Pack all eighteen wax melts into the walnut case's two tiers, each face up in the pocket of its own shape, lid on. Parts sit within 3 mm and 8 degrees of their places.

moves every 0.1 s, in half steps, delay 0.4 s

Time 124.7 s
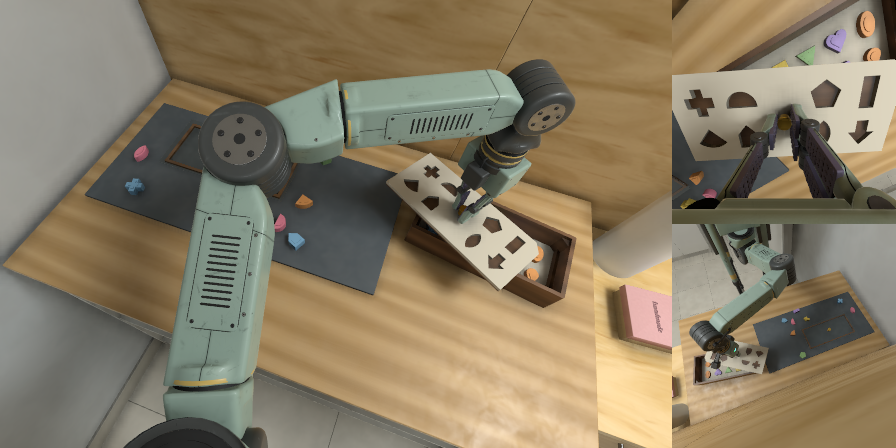C560 R569632338502600498560497420016e478580321

R523516495499490499500
R510514499
R504510499
R500504500501500499500
hold
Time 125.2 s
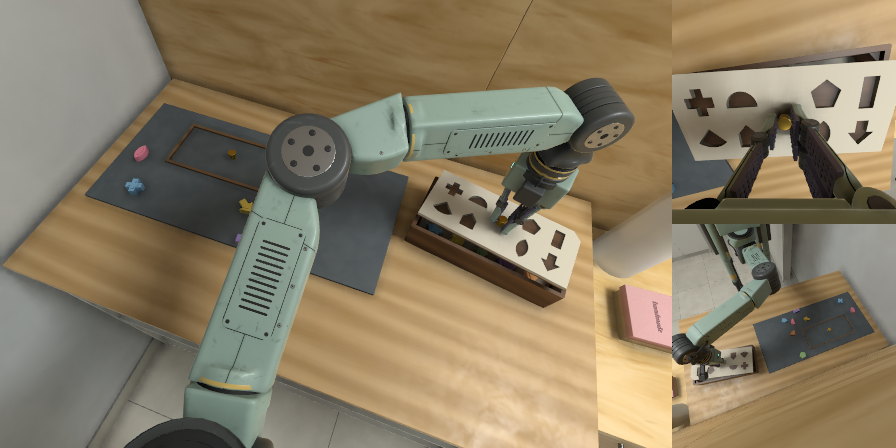C560 R587635335503600498581497442016e496580319

hold
hold
R500500500
hold
hold
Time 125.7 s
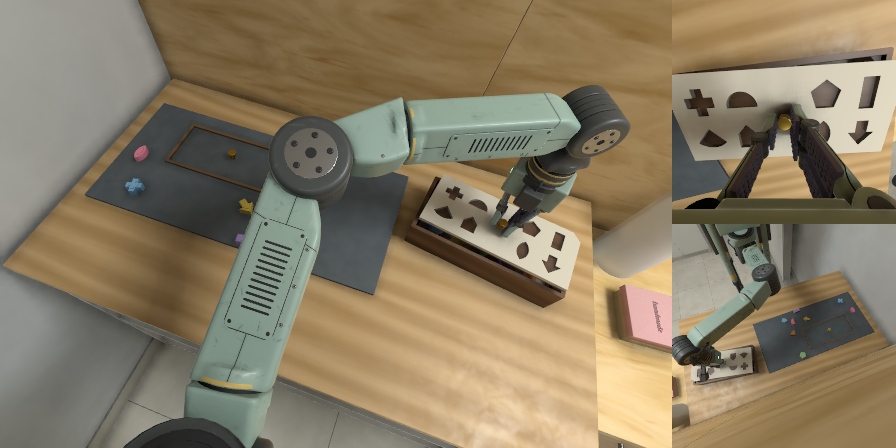C560 R588637335504600498582496442016e497582319

hold
R499502499500494500500
R497504497500488500500
R499506499
R500508500
R499510501
R499510501
R499510501501500501500
R499512499501500504500
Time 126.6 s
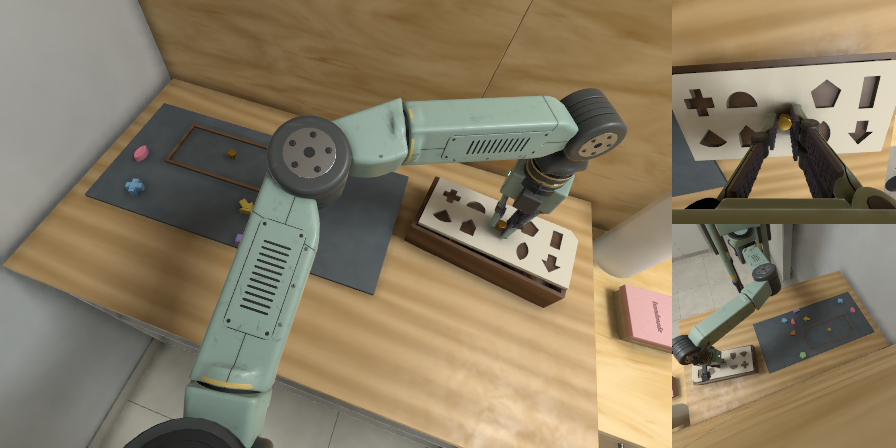C560 R587638335504600498585496447016e496582319

R500514497503500506500
R501512499
R500506500501500501500
hold
hold
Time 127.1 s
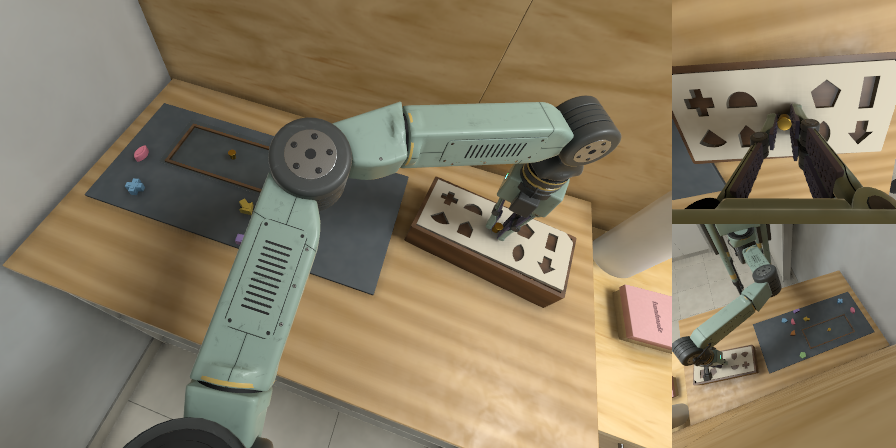C560 R587641335502600499585498447016e497583319

R500498500
R500500500
R501506499
R503514500
R501518501
R500520500
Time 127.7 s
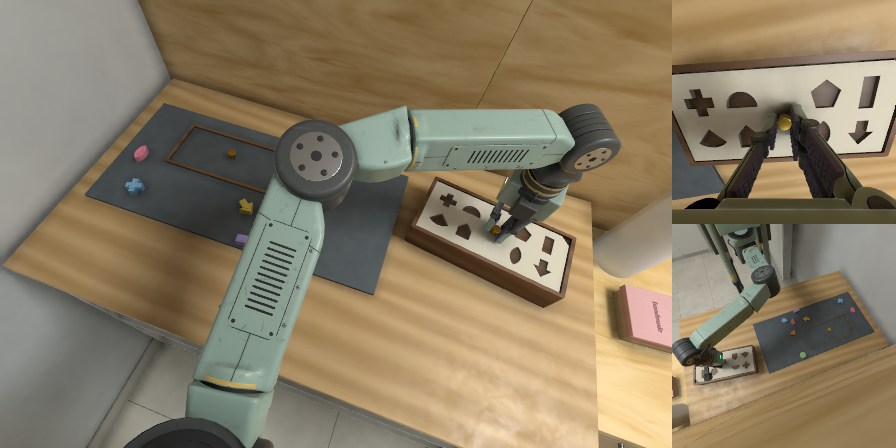C560 R587643335500600500585500447016e498583319

R499516499
R500510500
hold
R500500500
hold
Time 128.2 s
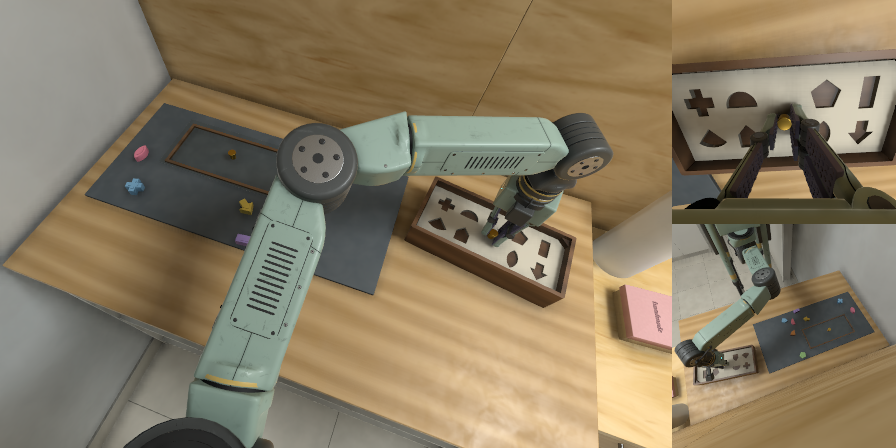C560 R587647335500600500585500447016e498585320

hold
R500500500500500500514
hold
hold
hold
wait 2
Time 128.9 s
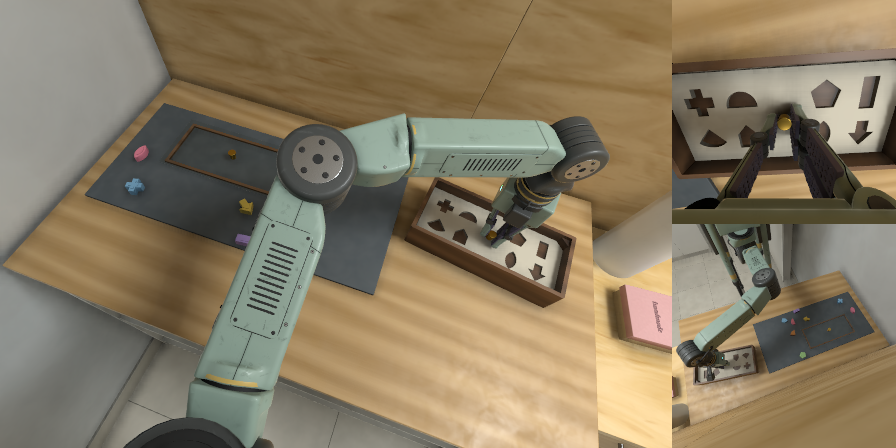C560 R587648335500600500585500447017e498586320

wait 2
R500486500
R499472501
R493456501
R482450504501502501506
R453462512500508500500
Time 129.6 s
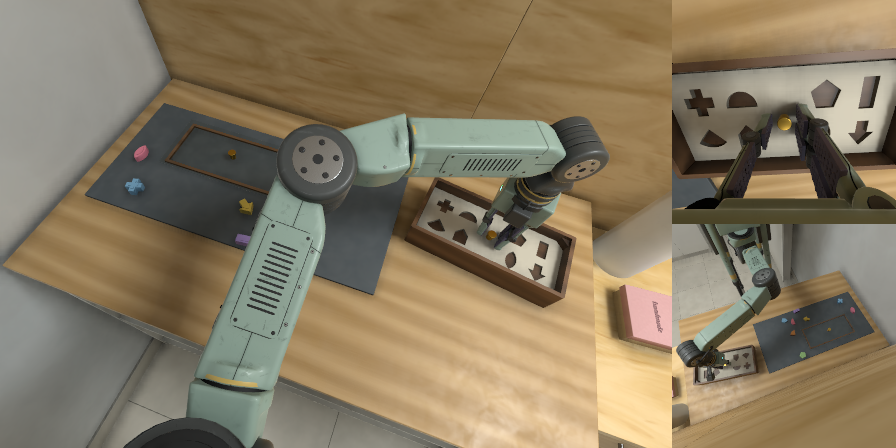C560 R587648335500600500585500447030e498586320

R422480520499514501500
R398496527499518501500
R388504528500524500500
R387508530500528500500
R384510530499530501500e394514503
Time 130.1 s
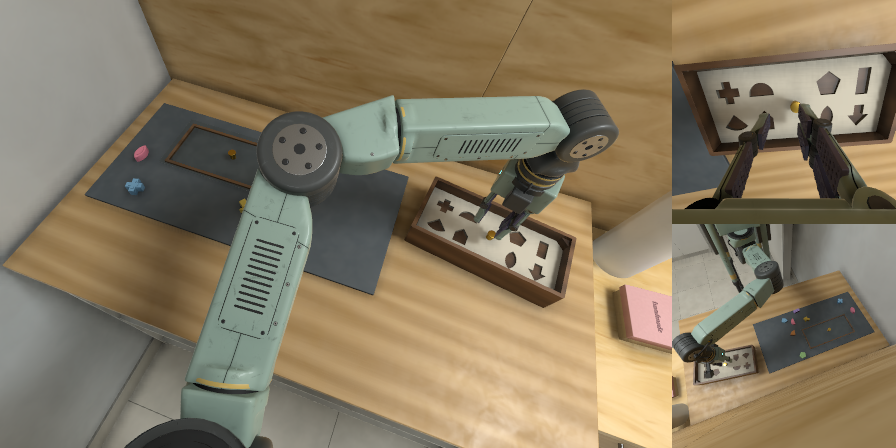C560 R580638336500600501583500444036e493581319

R385512528499532501500
R384514530499534501500
R387512530499534501500
R384514530499534501500
R388512528499532501500
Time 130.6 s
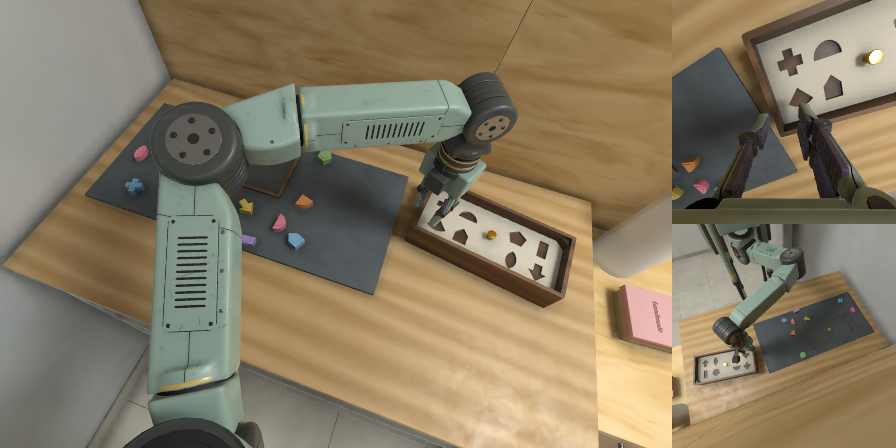C560 R550639343501600501566500425036e465580321

R388512528500530503500
R387514530500528503500
R391516528500526500500
R405518523500520500500
R426518519500512503500
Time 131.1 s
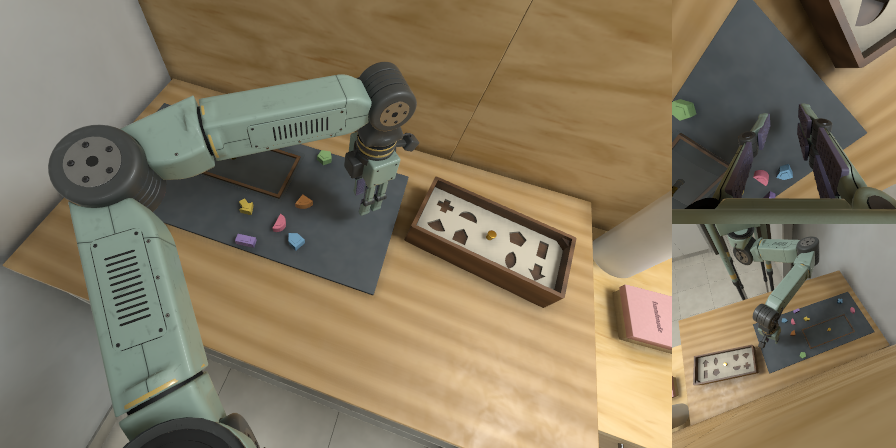C560 R519642351501600500540500408036e438585316

R449518514500508503500
R470516507
R484514504500502500500
R494510503
hold
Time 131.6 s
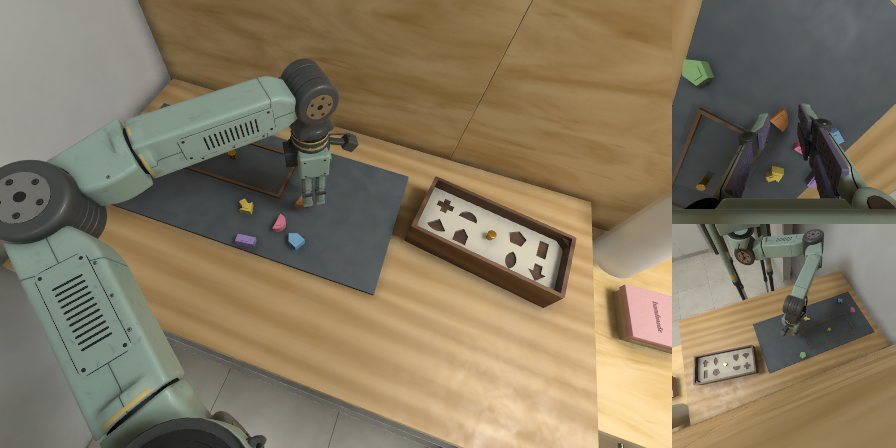C560 R493647356500600500522500403036e420590306

hold
R500500500
hold
hold
R500506500500504500500
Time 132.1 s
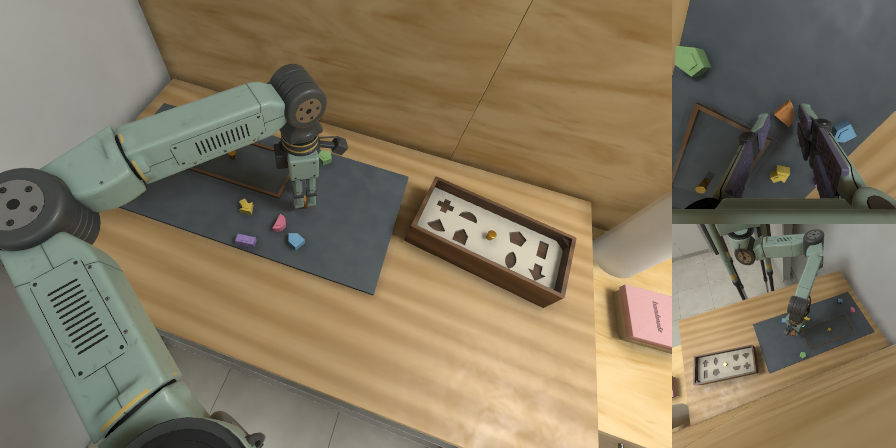C560 R490650357500600500521500402036e417592304

R501514499500506500500
R501520499
R500518500
R500516500
R500512500500500500464
R500506500
R500502500
hold
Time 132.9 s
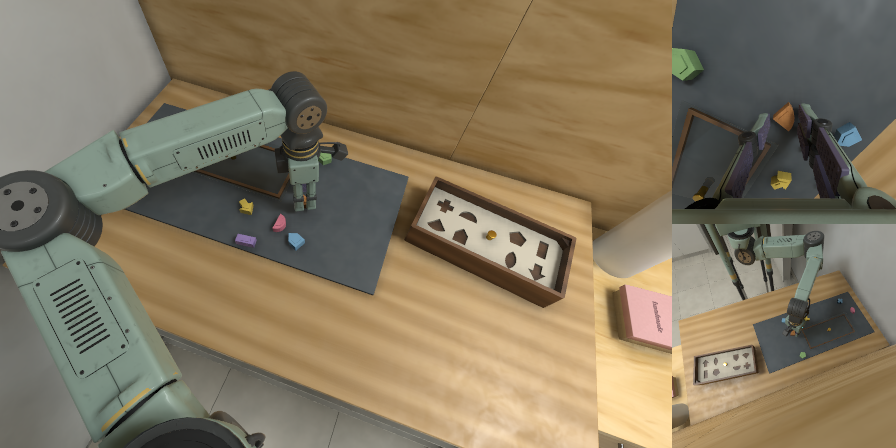C560 R490653357500600500518500402036e417594305

hold
hold
hold
R500488500
R500472500
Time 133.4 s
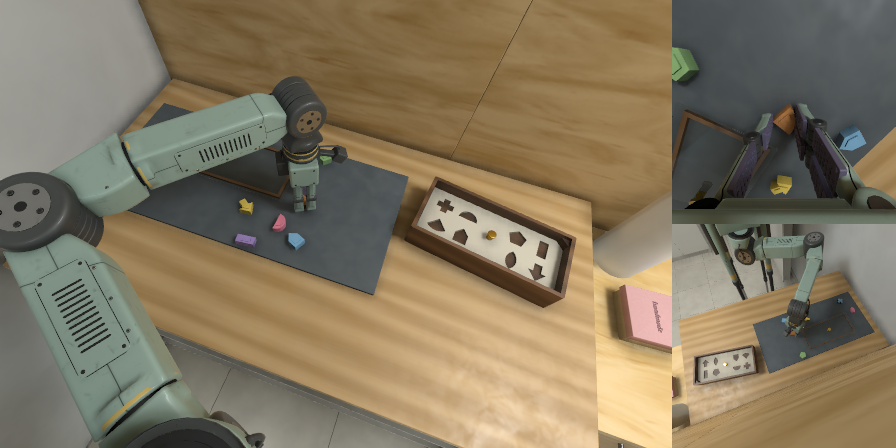C560 R490655357500600500518500402028e417595305

R507456499500502500500
R523450495500504500500
R554454486500512500500
R579464481499518501500
R601474477500526500500
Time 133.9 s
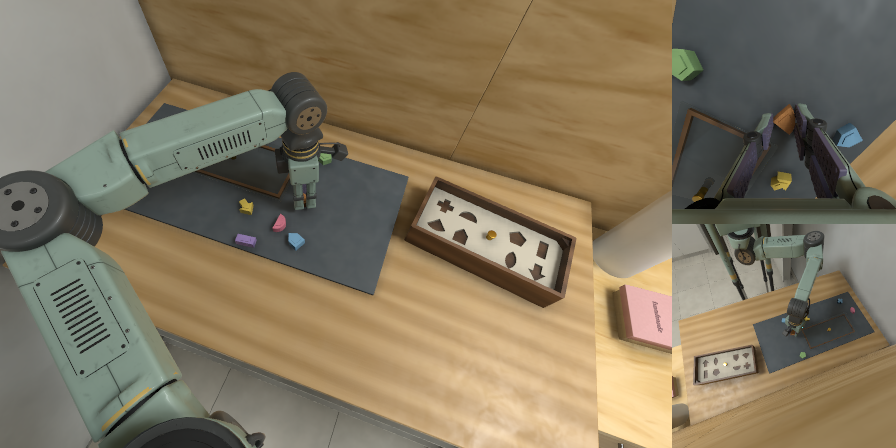C560 R490652357500600500518500402028e417593305

R611478473500532500500
R612482472500536500500
R611482473501536499500
R612484474501536499500
R613486473500538500500
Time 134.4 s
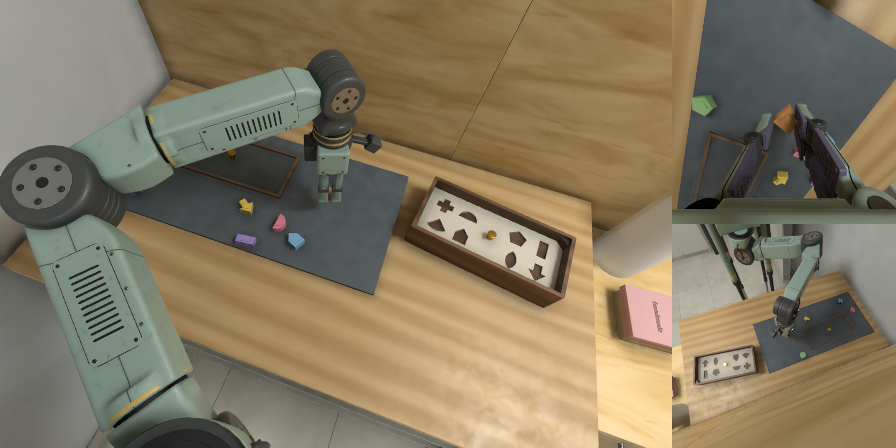C560 R507641354500600500505500400028e428587311

R612488472500536500500
R608492473501530499500
R596500476500522497500
R575510483500514497500
R544528491501508499500
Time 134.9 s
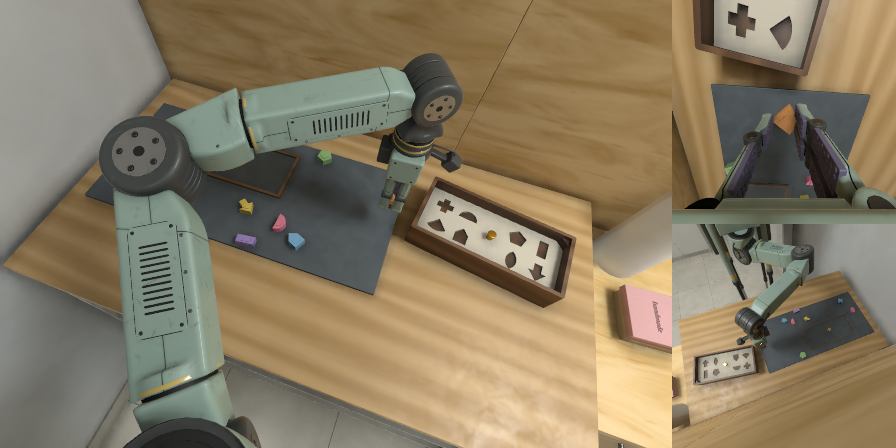C560 R538636347499600500470499405028e453585321

R518540496501504499500
R506540497
R500530500
R500520500
R500512500
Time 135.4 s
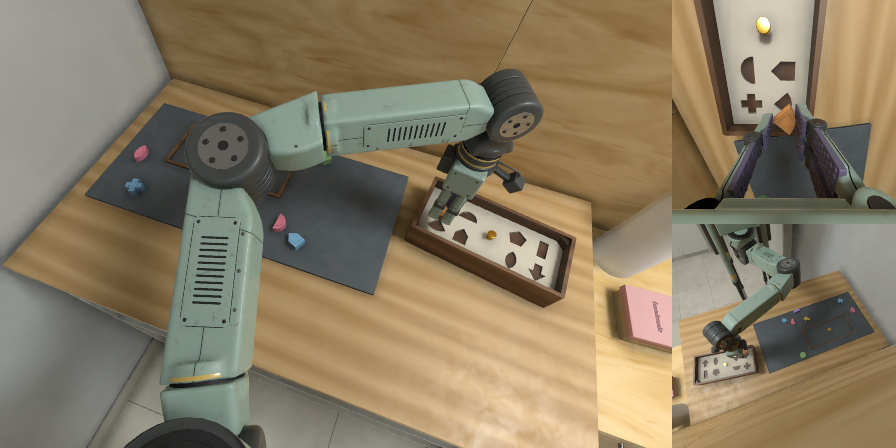C560 R560638342500600500453500412028e473586323

R500506500
hold
hold
hold
hold
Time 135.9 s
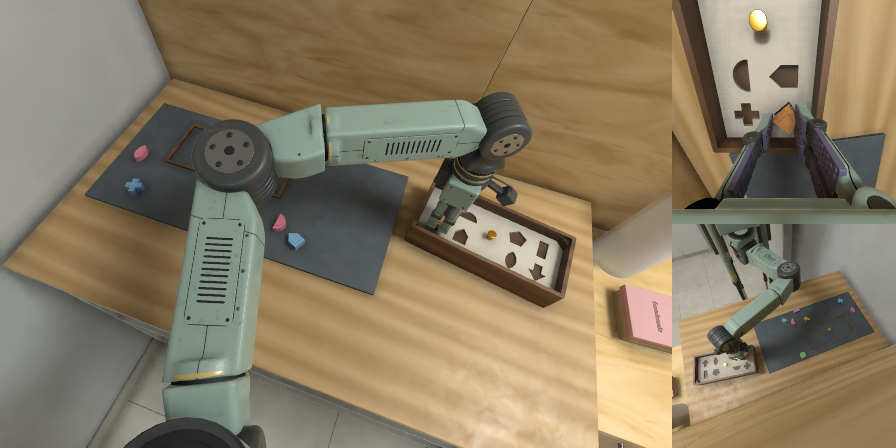C560 R561645341500600500452500412028e473590324

R500502500501502501500
R500504500
R500508500
R500510500
R500512500
R500510500
R500506500
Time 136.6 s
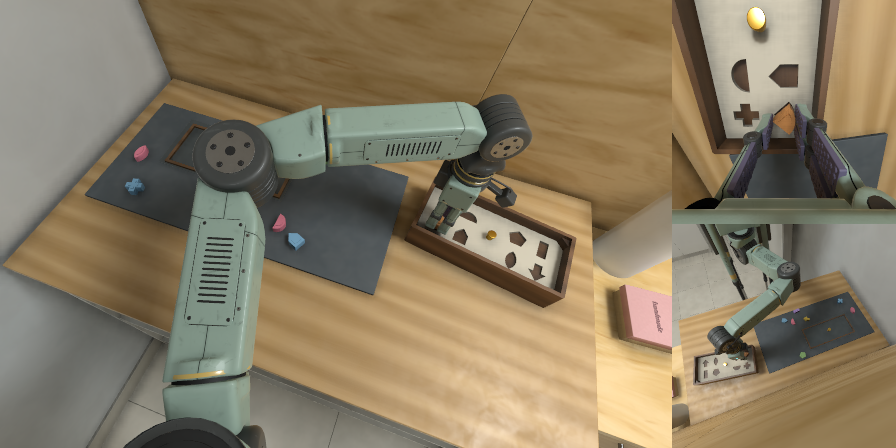C560 R561646341499600501451500413028e473590324

hold
hold
R500502500500500500510
R500502500501500501506
hold
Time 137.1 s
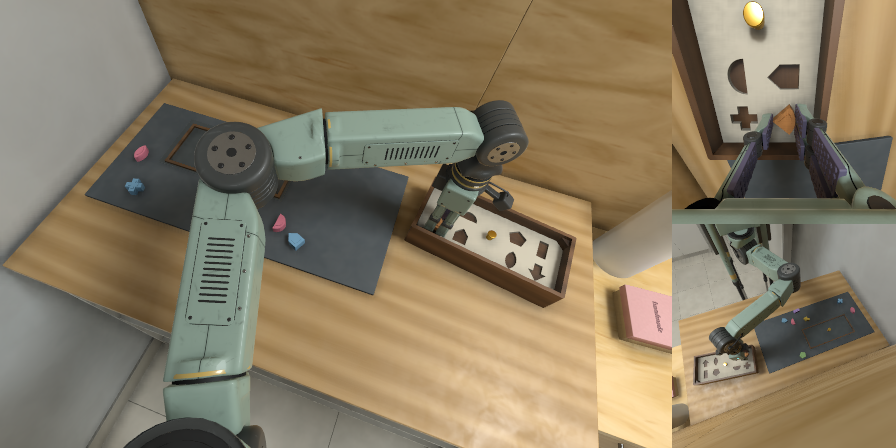C560 R561649341500600501451501413028e473591325

hold
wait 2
R500484500
R499468501
R489448503
R473440504499498499508
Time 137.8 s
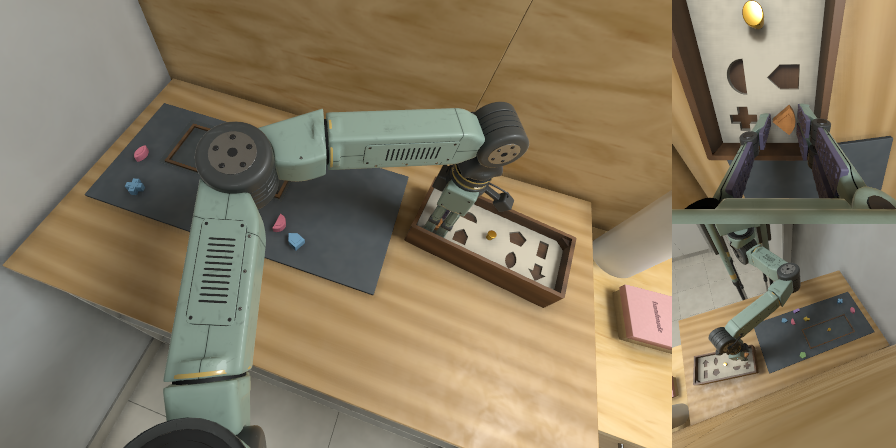C560 R561649341499600501451501413034e473591325

R439454509
R408476514500496500500
R387494518499492501500e398504487
R381502518499492501500e393512482
R378506518499492501500
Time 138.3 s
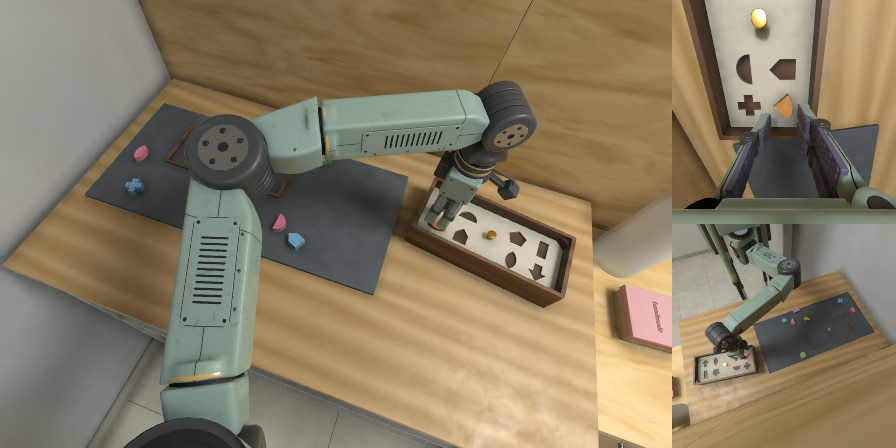C560 R558639342499600501452501412035e471587323

R377508520499490501500
R377510520499488501500
R374510520500488500500
R377510520500488500500
R377510520499486501500
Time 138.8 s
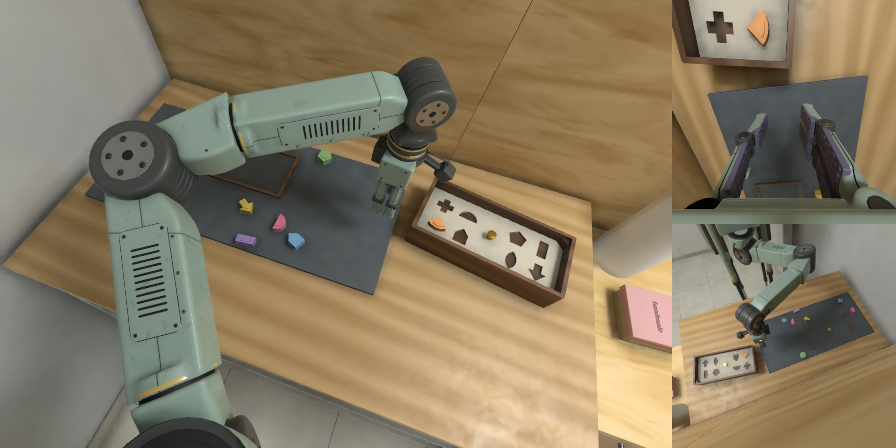C560 R529636346500600501457501410042e444587318

R378508518499486501500
R377508520499486501500
R380508520499488501500
R378508518499488501500
R378508518500486500500
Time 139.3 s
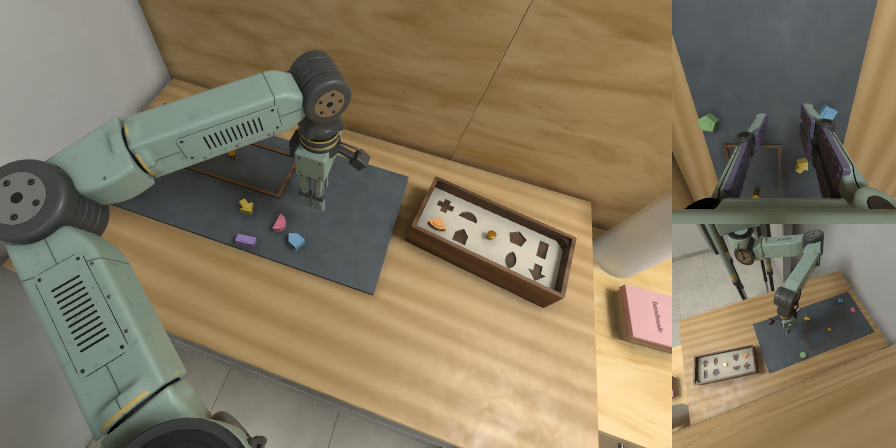C560 R495639350500600501468501405042e418590305

R374508520500486500500
R377510520500488500500
R381510518500488503500
R380508520500488503500
R380508520500490500500
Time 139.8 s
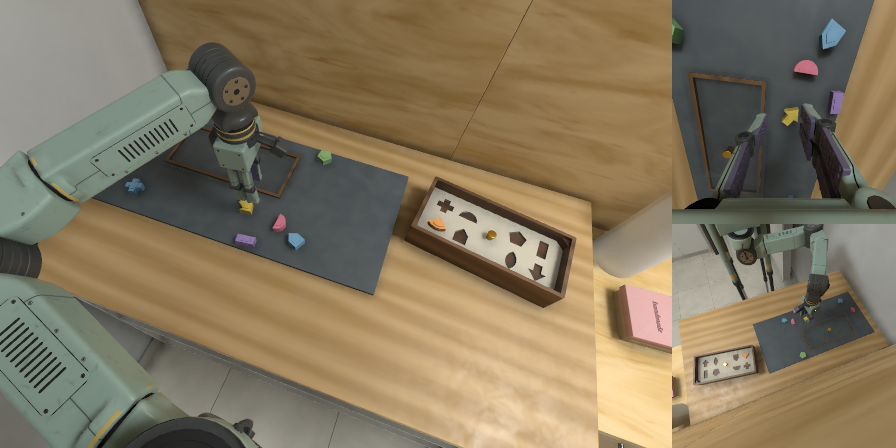C560 R462641355500600500480500402042e402594289

R375510518500490500500
R381512518501492501500
R394514517500494503500
R409516516500494503500
R433518512
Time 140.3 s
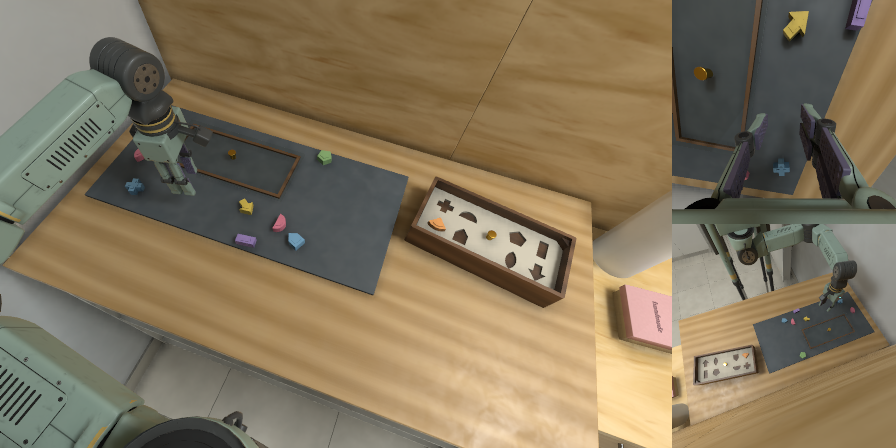C560 R428643360501600500491500400042e394597277

R459516507
R479514504
R491510503
R499506501
hold
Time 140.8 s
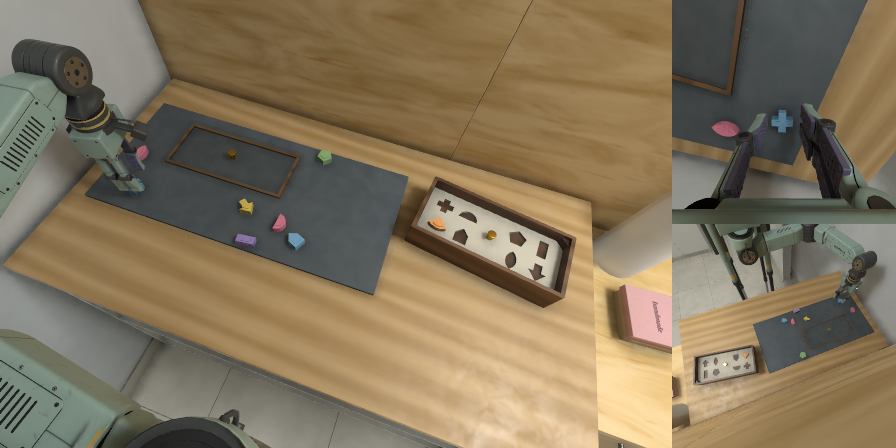C560 R401647363500600500497500400042e392599274

hold
hold
hold
R500506500
R501514499
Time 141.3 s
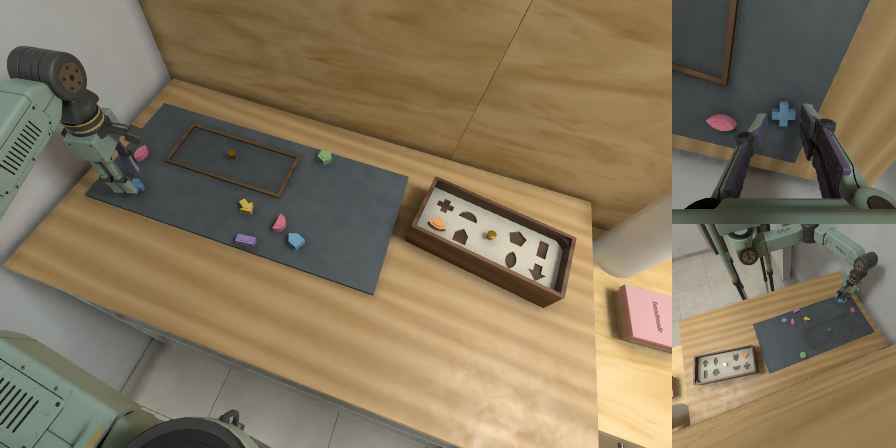C560 R398650363500600500497500400042e392600274

R501520499
R501518501
R501514501
R500510500500498500460
R499508499500498500460
R500504500500500500460
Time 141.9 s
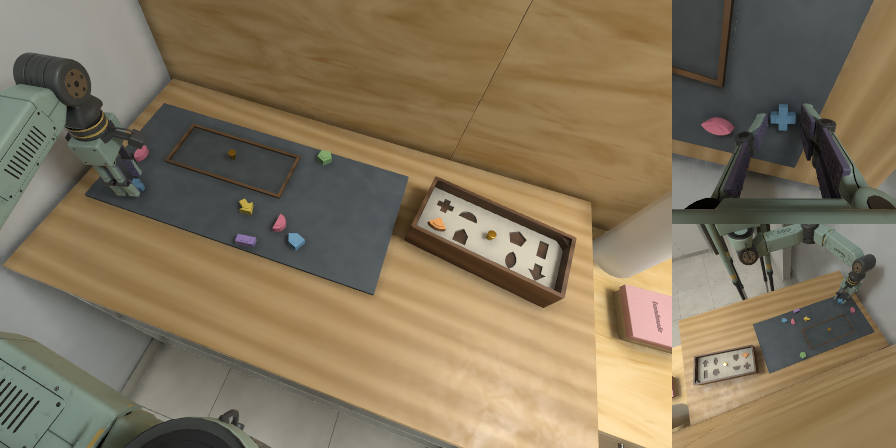C560 R398653363500600500497500400042e392601274

R500502500500500500463
hold
hold
hold
hold
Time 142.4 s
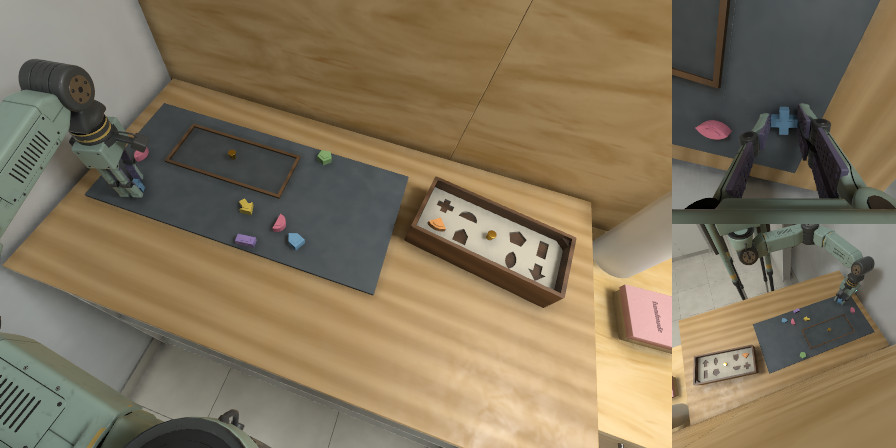C560 R398655363500600500498500400034e392602274

R500486500
R503470500
R514450500
R533442499500496500500
R568450495500492500500
R598470491499488499500e510488516
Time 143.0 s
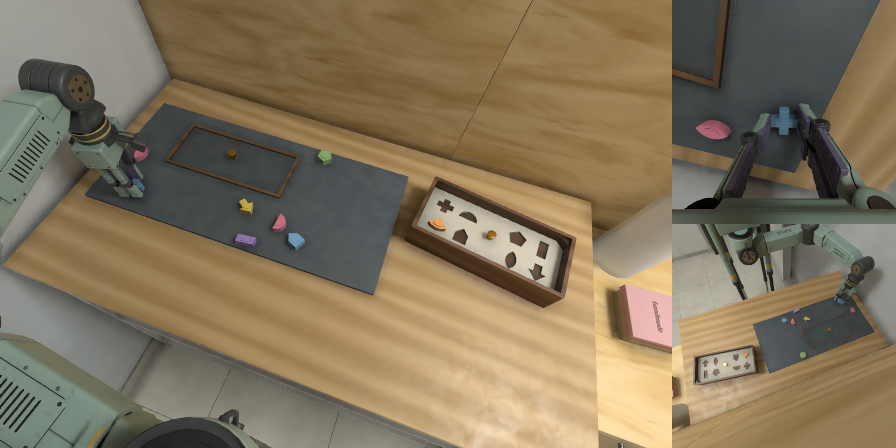C560 R398654363500600500498500400033e392602274

R615482491499484499500e512492521
R620490492499482499500e515492524
R625492490500480500500e519490531
R625492490500478500500
R623492492500474497500
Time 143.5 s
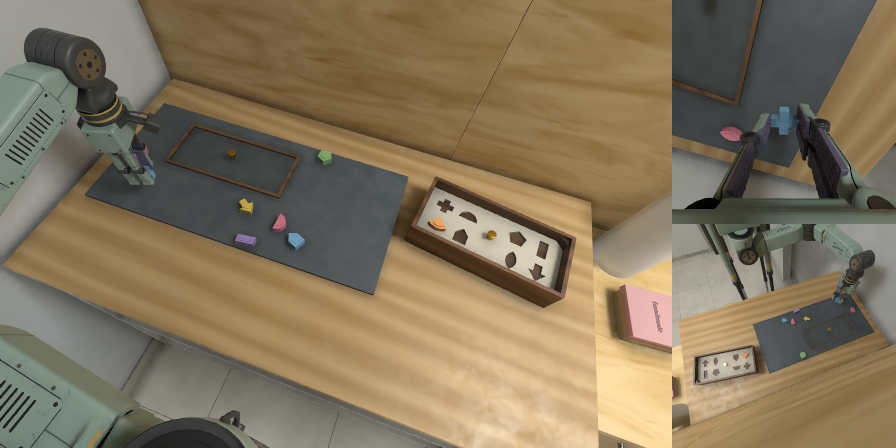C560 R412642363500600500503500400033e393596276

R623494492500474497500
R622494490499474499500
R625494490499472499500
R623494492501470499500
R619494490501470499500
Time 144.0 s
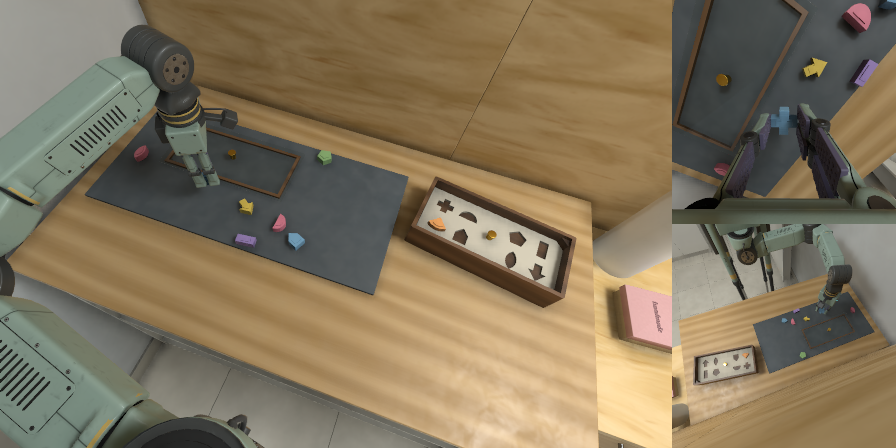C560 R445639361499600500524500403033e399593285

R622494490500470500500
R625494490500470500500
R622494490500470497500
R620492492500472497500
R620492492501472499500
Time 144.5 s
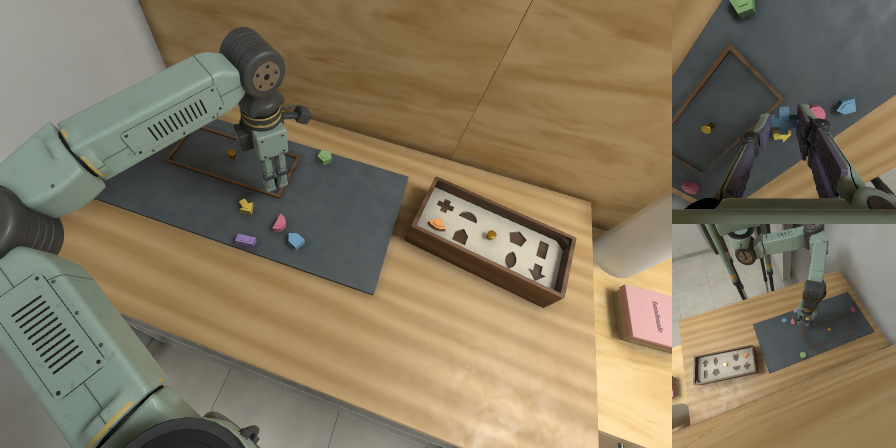C560 R478638359500600500548500412033e412588299

R622494490500474500500
R623494492501474499500
R623494492501474499500
R623494489501476499500
R620494489501480499500
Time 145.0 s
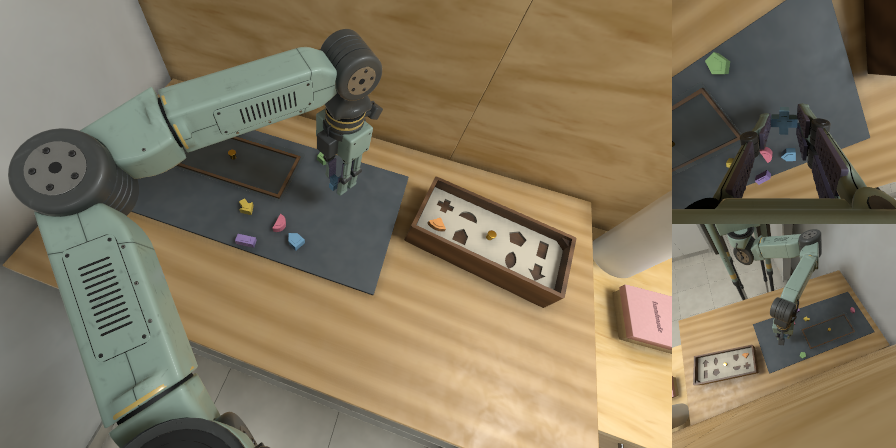C560 R512636357500600500570500429033e434582313

R617498491501484499500
R608502493501486499500
R592508494501488499500
R569516497501492499500
R540530498
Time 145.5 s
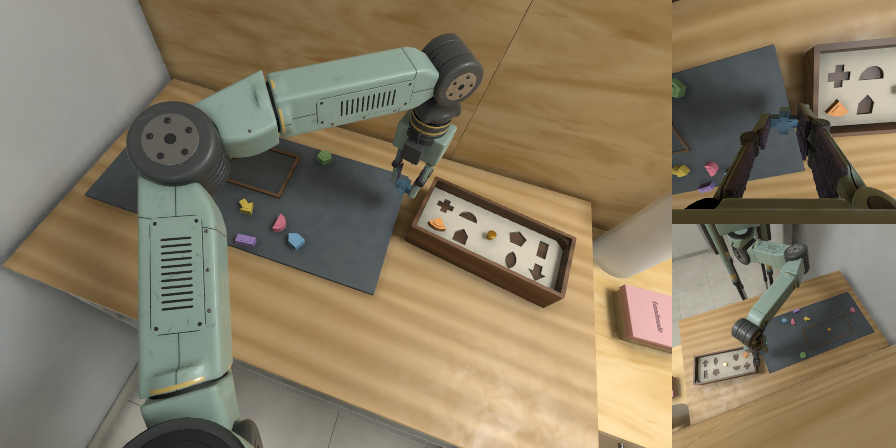C560 R545634355500600499585500447033e462580321

R517540500501498499500
R506540500
R503534500
R500522500
R497512500
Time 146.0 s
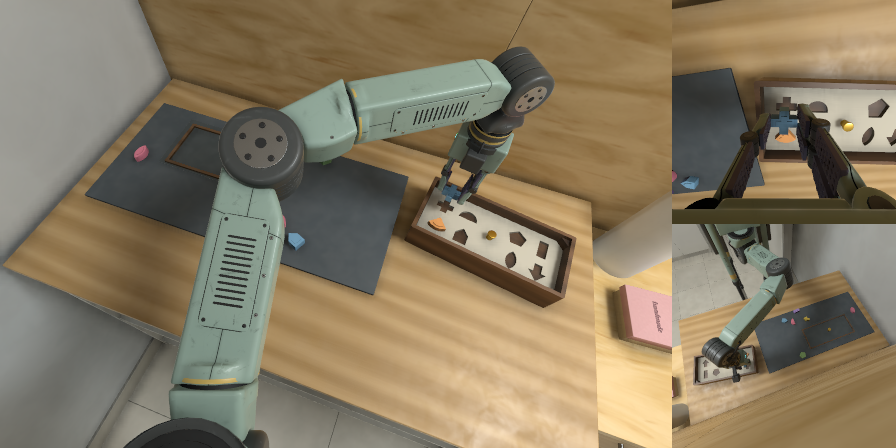C560 R567638354500600500589500455033e483582322

hold
R500502500
hold
hold
hold
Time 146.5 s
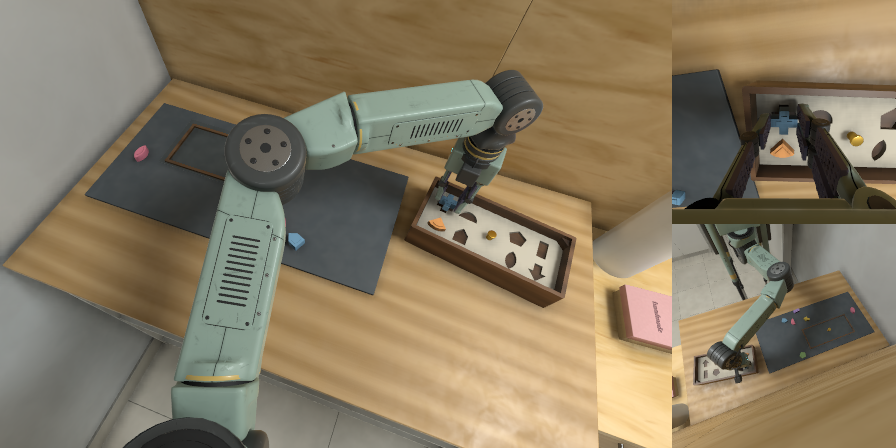C560 R568646354500600500589500455033e483586323

R500500500500502500500
R500504500
R500508500
R500510500
R500510500
R500510500
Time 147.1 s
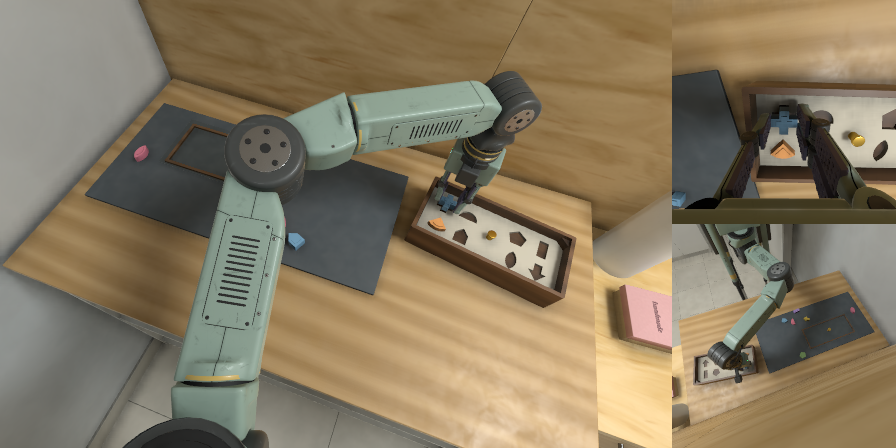C560 R568646354500600500589500454033e483586323

R499508501
hold
hold
R500502500500500500510
R500502500500500500507
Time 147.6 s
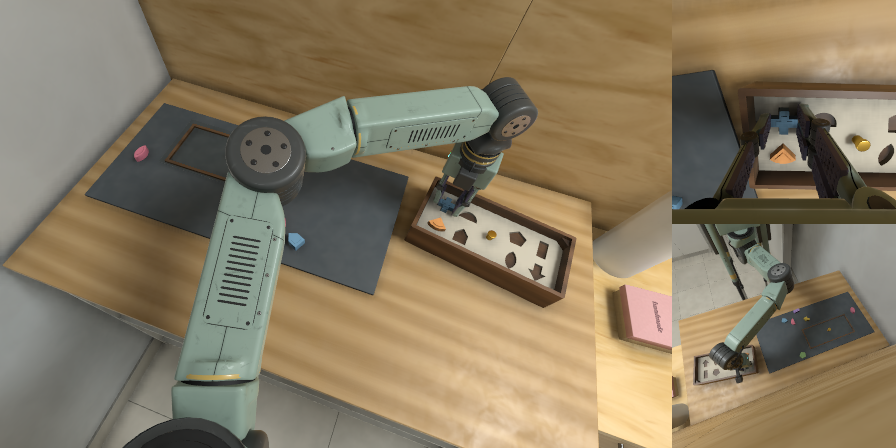C560 R568649354500600500589500454033e483587323

hold
hold
hold
hold
R500484500
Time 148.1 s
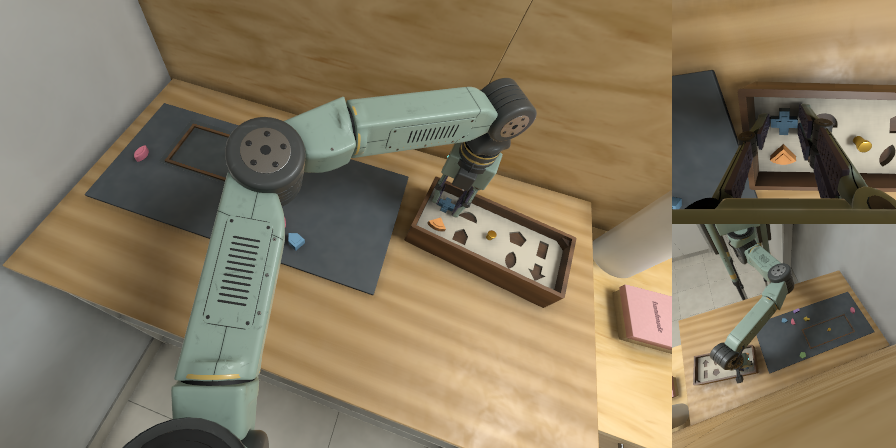C560 R568649354500600500589500454040e482587323

R499468501
R491448503
R476438504500500500487
R442454512
R408476520
R388494526499498501500
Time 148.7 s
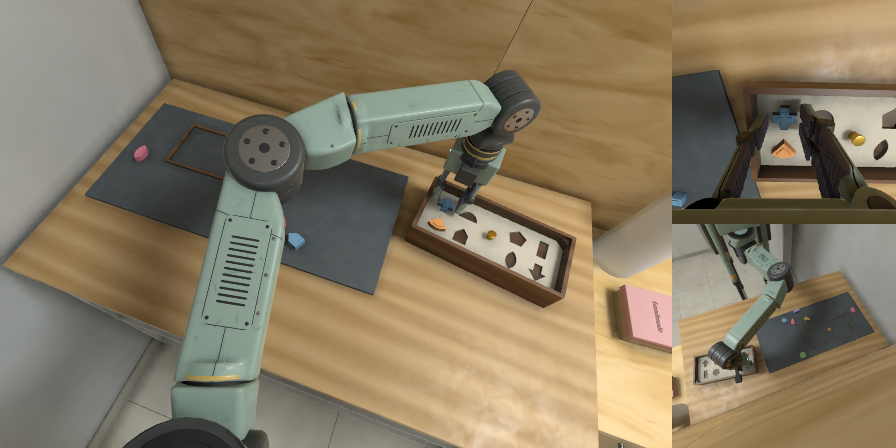C560 R567644354500600500589500454040e482586323

R382500525
R379506525499498501500
R379508525e403510483
R378508527499498501500
R382508525499498501500
